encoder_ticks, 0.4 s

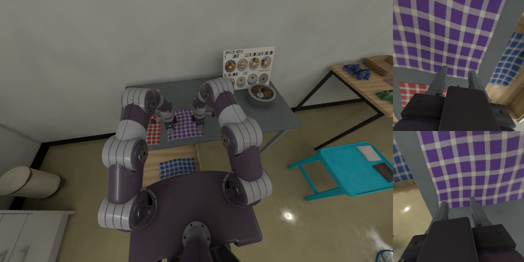R joints -10 47 23 79 0 30 -81, 503 -114 842, 1 1 -100, 100 0 1, 52. L joints -15 54 12 81 0 33 -75, 510 70 841, -1 0 -100, -100 0 1, 52. Torso joints 725. Base. Head -10 58. Camera 11 -12 1586, 52 -9 -85, -17 -99 0
1939,2578,2308,2952,2053,2395,1127,52,1879,2662,2187,2968,2050,2426,1190,52,725,0,0,2048,1935,2708

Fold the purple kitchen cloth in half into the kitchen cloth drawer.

1952,2691,2237,2806,2052,2499,1115,65,1893,2779,2121,2801,2049,2541,1178,64,725,0,0,2048,1935,2708
